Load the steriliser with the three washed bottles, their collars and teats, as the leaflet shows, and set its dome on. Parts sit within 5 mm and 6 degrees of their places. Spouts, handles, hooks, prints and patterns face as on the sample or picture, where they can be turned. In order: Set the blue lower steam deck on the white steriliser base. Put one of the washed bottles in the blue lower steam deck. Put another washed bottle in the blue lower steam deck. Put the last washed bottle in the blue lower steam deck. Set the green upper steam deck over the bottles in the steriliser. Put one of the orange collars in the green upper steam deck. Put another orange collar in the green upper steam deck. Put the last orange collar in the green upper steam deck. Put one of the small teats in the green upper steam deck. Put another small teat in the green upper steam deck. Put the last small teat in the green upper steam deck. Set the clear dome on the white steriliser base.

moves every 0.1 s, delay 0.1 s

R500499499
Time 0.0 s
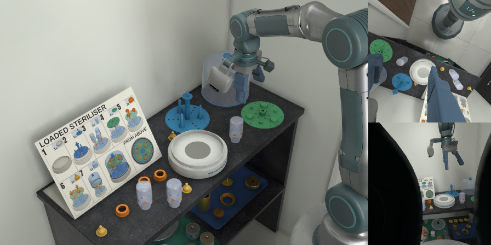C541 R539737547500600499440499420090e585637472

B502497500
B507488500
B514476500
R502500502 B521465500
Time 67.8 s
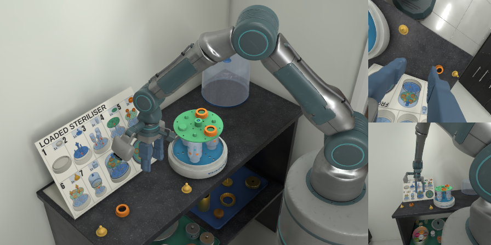C541 R462788520493599485452483414052e537662515

R467527472499485501500
R469531474499486501500
R473534477499487502500
R478537481500489502500
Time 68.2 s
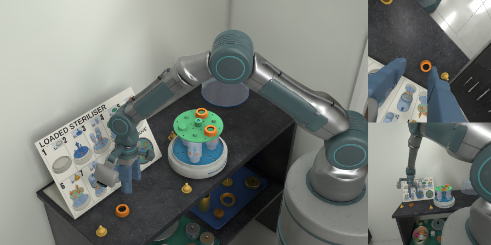C541 R448802508497598483472483406052e524677511

R486534488500493501500
R493527494
R498516499499499501500
R501506500
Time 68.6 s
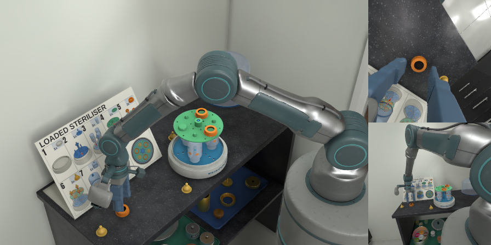C541 R444814505498598482479482404052e518687509

R501501501
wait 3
R502498500
R502499500
R502505500501500501500
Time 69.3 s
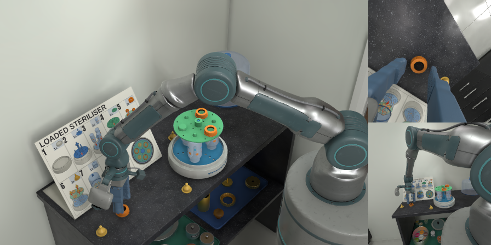C541 R444815505497598482479482404052e517688510

R502510500
R502512500
R501510500
R502506501
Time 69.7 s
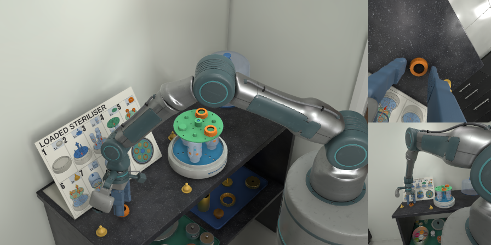C541 R444819505497598483479483404052e516690510

R502502502500500501486
hold
R501498502
R501498501
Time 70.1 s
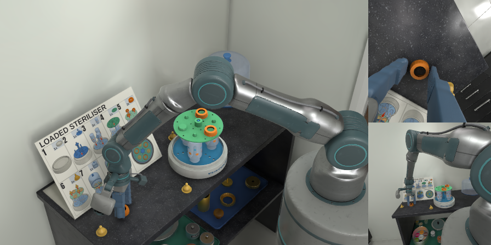C541 R444821505496598483479482404039e516691510

hold
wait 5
R501498501
hold
R502498501
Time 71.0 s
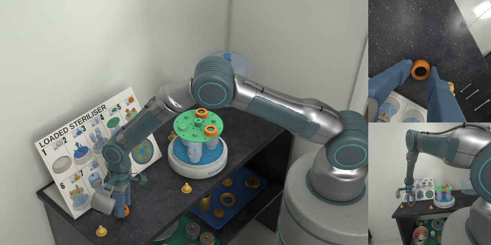C541 R444821506496598483479482404040e516691510

hold
hold
R503490502
R505480504500498500500
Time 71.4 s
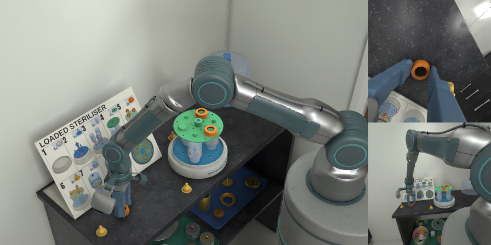C541 R444821506496598483479482404040e517690510

R512470511501494500500
R519464519501490499500
R525462525500487499500
R529463529500485499500
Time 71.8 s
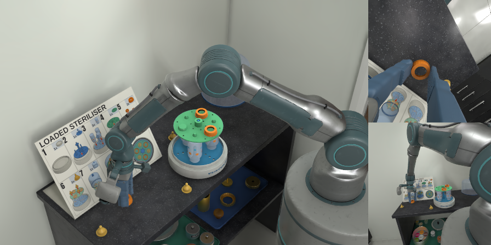C541 R450808512498599483490483402040e523678514

R531466531500484499500
R532467532500483499500
R532469533500483499500
R533470534501483499500
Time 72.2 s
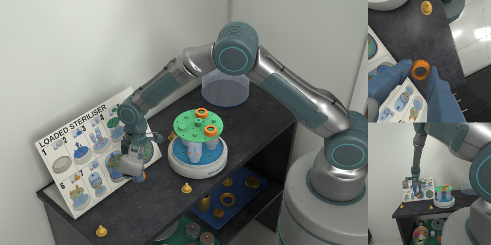C541 R462793525502599483513483402040e534666520

R534471534501482499500
R534472534500482499500
R534473535500482499500
R534474536501482499500
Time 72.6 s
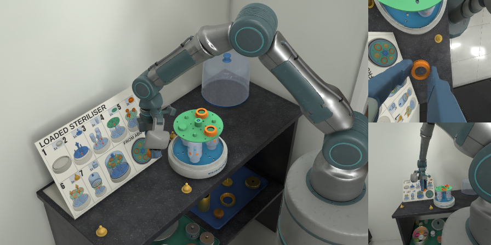C541 R476782540506599484538483409040e545658525

R534475536501482499500
R535478536501482499500
R534485536501482499500
R531493533501483499500
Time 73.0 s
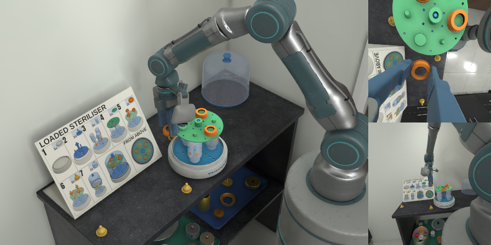C541 R490772555510599487561484422040e554652529

R522503523501488499500
R513510512500493500500
R506509504
R502503501
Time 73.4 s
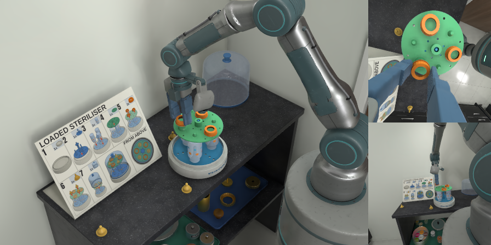C541 R498773563512599489572484433040e556652532

hold
hold
hold
R501500500
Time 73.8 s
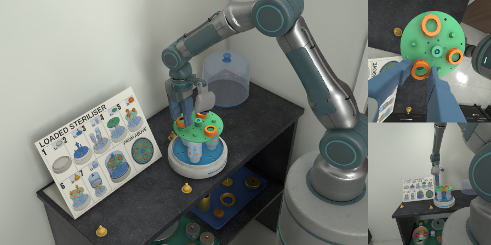C541 R498774564512599489572484433040e556652532

hold
R501504501501500500500
R500508501
R500510500
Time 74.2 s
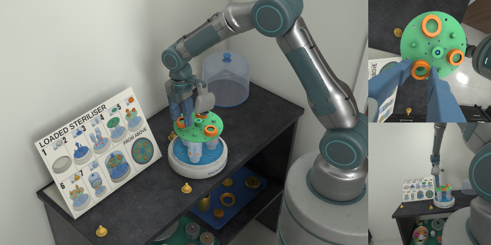C541 R498777564512599490572484433040e555653533

R501509500
R501506500
R501503500
hold
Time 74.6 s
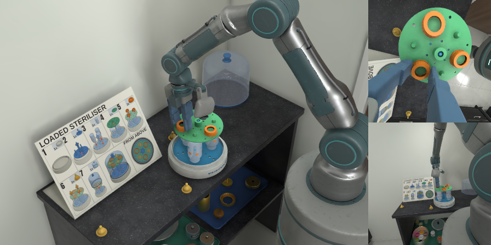C541 R498780564512599490572484433040e553654533

hold
hold
R501499499500500500508
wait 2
R501499500
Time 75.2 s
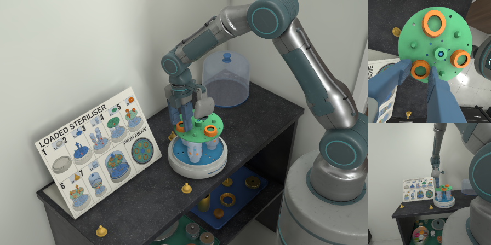C541 R498780564512599490572484433048e553654533

hold
hold
R501494501500499500500
R502487503501496500500
R501483508501491501497
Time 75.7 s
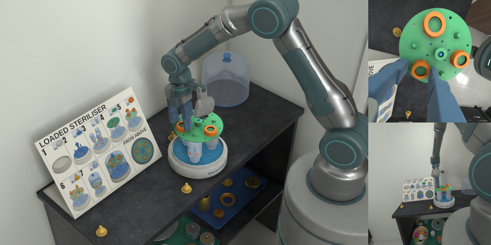C541 R498779565512599490573484434048e553654533

R498484514501486502500
R496488520501483502492
R495492521501482502500
R495495521501482502495
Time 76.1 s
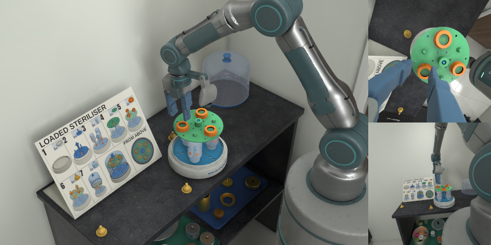C541 R496773573511599494588487454040e555653534

R495497520502481502500
R495498520502481502500
R495499520501482502500
R495501521500482503500
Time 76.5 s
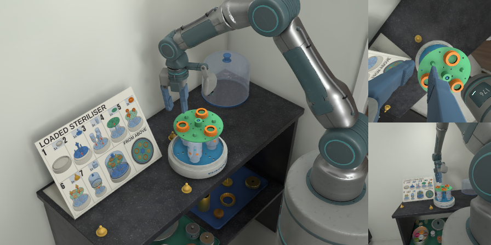C541 R494773581509600498598491480035e554656538

R495503521501482503500
R496506520501482503497
R495510520500482503500
R495516520500482502500
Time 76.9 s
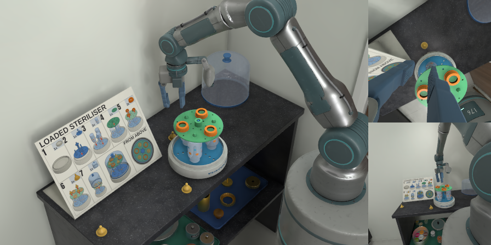C541 R491776591505600500600495507032e552659542

R495524520500482502500
R495533518500483503500
R496542516500486503500
R497548511500489502500
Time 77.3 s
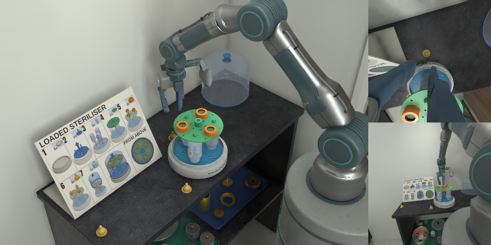C541 R489790599502600500595499532032e547668550

R498550507500493501500
R500542503501497501500
R501530501501499501500
R501516499
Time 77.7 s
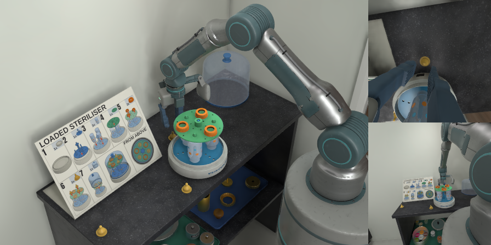C541 R488807601501600500592499538032e543677555

R501507499
hold
R501499499
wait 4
R500499499
hold
hold
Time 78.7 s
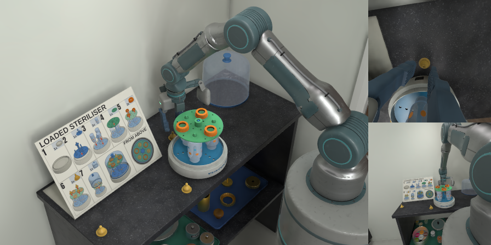C541 R488811601501600500592500538032e541680556

hold
R500504499
R500510500
R500516500
R500519500
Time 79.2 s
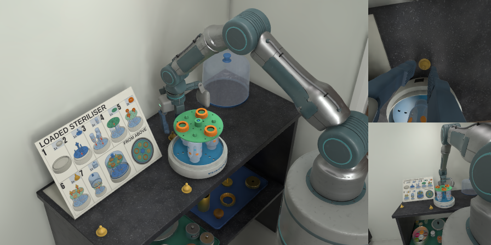C541 R488815601501600500592499538032e540683557

R500516499
R501511499
R500504499
R500501498500500500482
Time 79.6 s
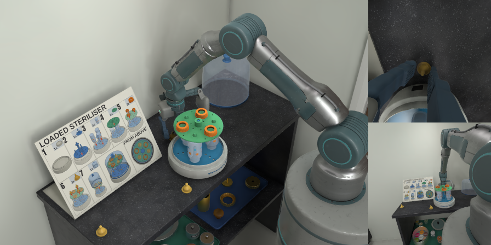C541 R488821601501600500592500538032e539687559

R499500498
hold
hold
R500498499
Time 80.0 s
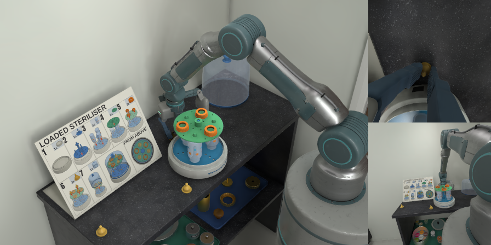C541 R487821601501600500592499538017e538687558

hold
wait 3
R501491500
R501481500
R501467499
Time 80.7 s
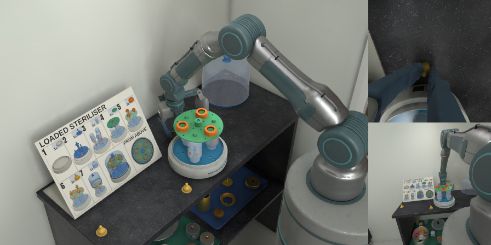C541 R487819601501600500592500538017e539685558

R502457498500501500500
R503450497500503500500
R504449495499506500500
R505450492499510500500
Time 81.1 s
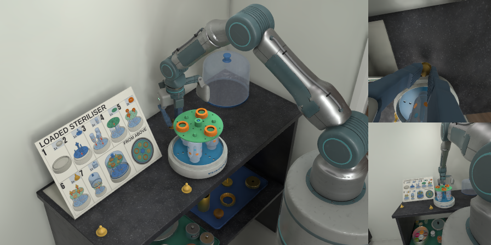C541 R488800600500600500594500535017e545672552

R506453491499513500500
R507460489500515500500
R507468488500517499500
R507476487499517499500
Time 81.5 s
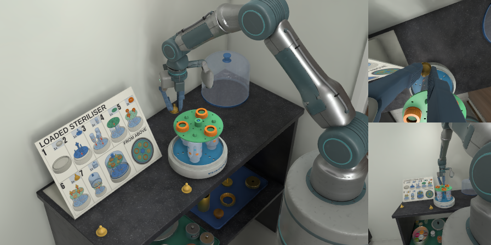C541 R490782596500600500599500516017e552662546

R507481488499517500500
R507485488500517500500
R508487488500518500500
R508489488500518500500
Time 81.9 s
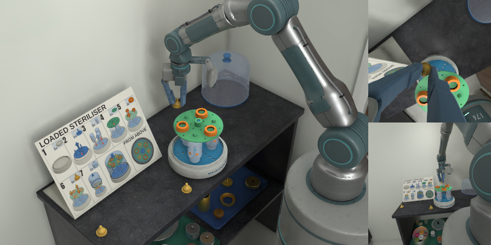C541 R493775591500600500599500489017e556656541

R508490488499517500500
R507491487499517500500
R507493487500518500500
R507494488500517500500
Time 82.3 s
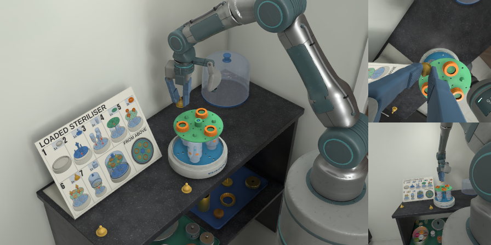C541 R495771587500600499594500467017e559653539

R508496488500517500500
R508499488500517500500
R507503489500516500500
R505509491499512500500
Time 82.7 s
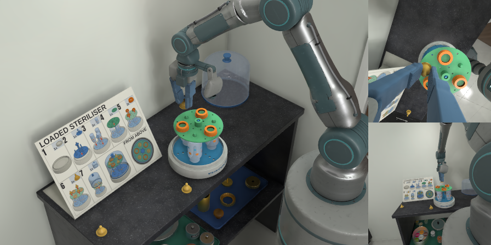C541 R499770581500600500580500441017e562650535

R504512494499508500500
R502509497
R501503499501501500500
hold
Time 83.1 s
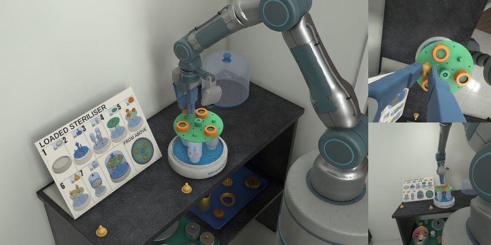C541 R500775579500600499574499433017e560651535

hold
hold
R501504499
R500509498500501500500
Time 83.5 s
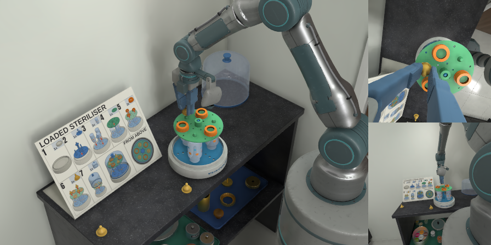C541 R500775579500600500574500433017e560651535

R500511498
R501510499
R501507499
R501504499
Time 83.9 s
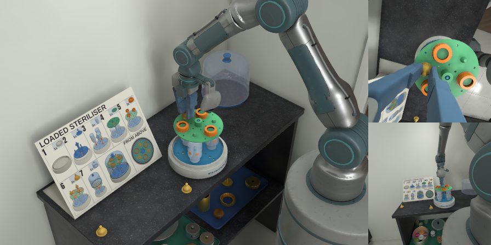C541 R500780579500600500573500432017e558652537

hold
hold
hold
hold
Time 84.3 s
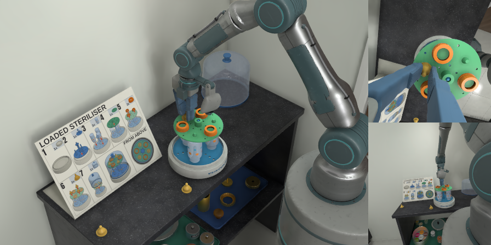C541 R500781579500600500573500432017e558653537

hold
R501499500500500500510
hold
hold
hold
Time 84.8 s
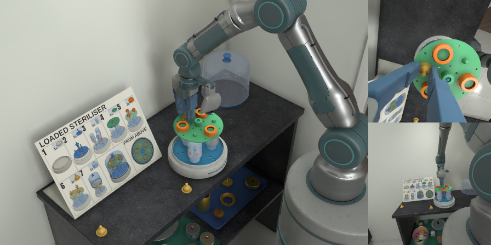C541 R500781579500600500573499432027e558653537

R501494497
R500486494500501501500
R494480486500504501500
R483478474500508500500
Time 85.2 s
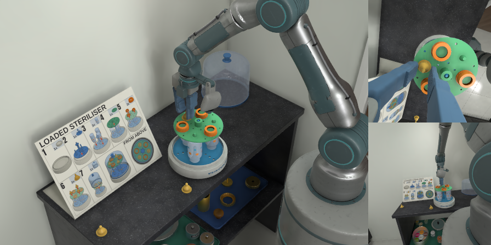C541 R499777577500600500572500431027e559651536

R473484463500511500500
R467494458500513500500
R467503456500514500503
R467508456499514500500
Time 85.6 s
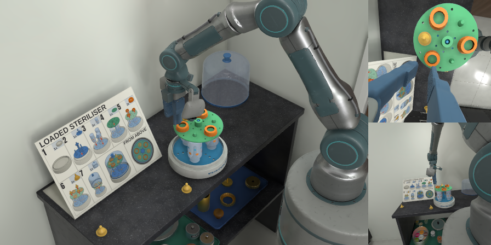C541 R485773559500600501557500418027e555651526

R468511456499514501504
R467513457499514501500
R468514457499514501500
R468515458500514501500
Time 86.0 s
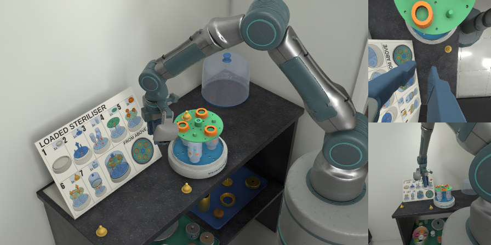C541 R471779541501600500538500408031e544656519

R469516458500514501500
R469517458499513501500
R469517459499513501500
R469518459499513501500
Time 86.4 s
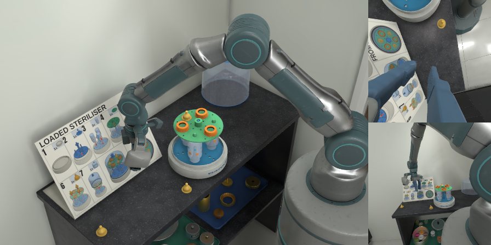C541 R457786522501600500519500402031e533665511

R469518459499513501500
R469519459500514501500
R470520459500514501500
R470521460500513501500
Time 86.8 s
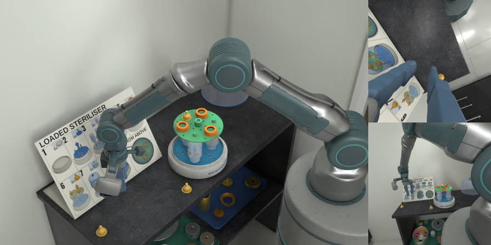C541 R443795504501600501498501400031e523678502

R471523462499512502500
R473525464499511502500
R479524472499509501500
R487521482500506501500
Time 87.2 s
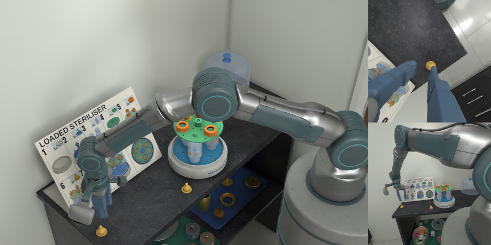C541 R432806489501600500482500402031e514694495

R494514493500503501500
R499505498
R501500500
hold
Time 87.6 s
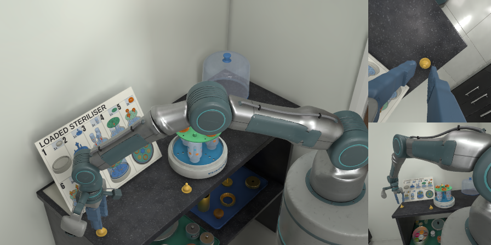C541 R430810487500600500479500402031e513698493

hold
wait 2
R502498502
hold
hold
